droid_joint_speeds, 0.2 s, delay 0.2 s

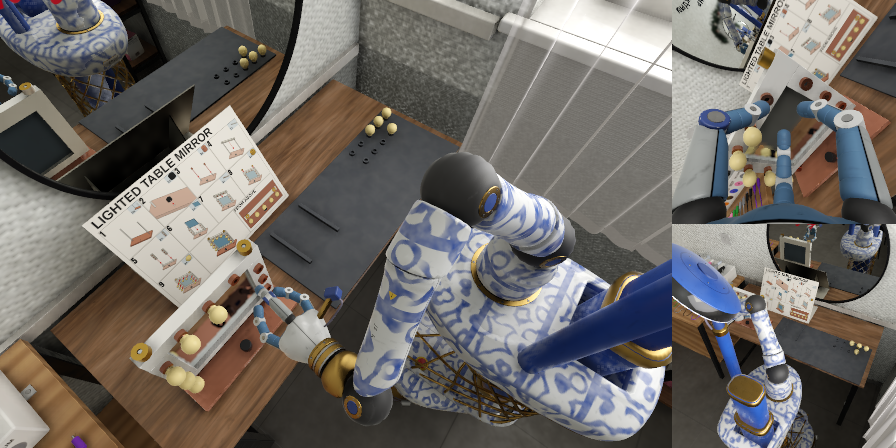R joints -46 41 39 109 -100 95 -44, 409 397 242, 96 -14 -25, -25 -3 -97, 37, tips 0 -27 146, 22 13 146, -23 13 146. Torso joints 470. Base. Camera 171 507 905, 30 -41 -86, -80 -60 0

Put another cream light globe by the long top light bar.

[1.02, -0.57, 0.31, 0.28, 0.93, -0.81, -0.43, 0.72, 0.000, 0.000, 0.000, 0.000, 0.000, 0.000, 0.000, 0.000, 0.000, -0.006, 0.000, 0.000, 0.00]
